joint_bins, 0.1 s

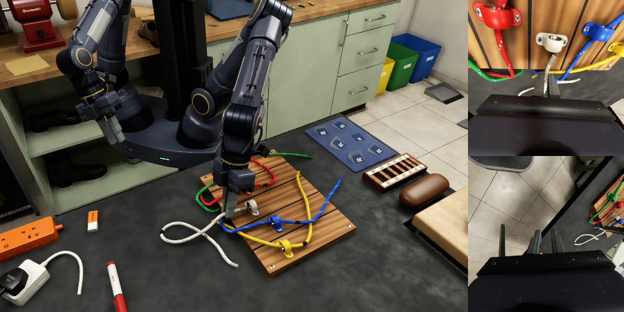R joints 85 -39 102 110 46 60 -11, 357 44 971, 12 40 -91, -16 91 38, 20. L joints 74 14 57 105 -30 45 -44, 444 408 907, 35 -2 -94, 56 80 19, 6. Torso joints 416. Camera 979 638 1558, -72 -28 -64, -36 93 -1

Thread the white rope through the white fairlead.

128 128 128 128 128 128 128 45 127 127 126 129 125 129 131 0 128
